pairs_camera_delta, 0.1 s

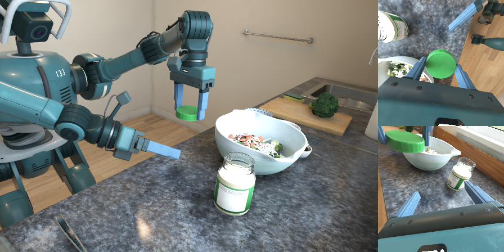R -54 59 597, 88 32 36, 38 0 -93, 110. L 1 -41 667, -7 91 41, -73 -33 60, 70. Camera 410, 8 -91 -41

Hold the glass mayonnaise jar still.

R: position x=+16 y=+10 z=+1 rotation rx=+4.6 ry=+8.4 rz=+0.5 | L: rotation rx=+0.0 ry=+0.0 rz=+0.0 grip=-10
